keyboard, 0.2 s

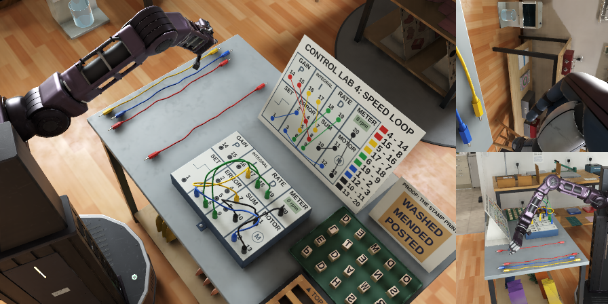R -47 1061 1101, 55 67 49, -70 5 72, 12, tips 13 22 104, 12 57 106, 5 36 62, -8 34 55, -18 33 49. Base. Camera 1170, 1 85 53, 100 -1 0

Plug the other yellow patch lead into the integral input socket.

> a2 f25 w17 i1 e1
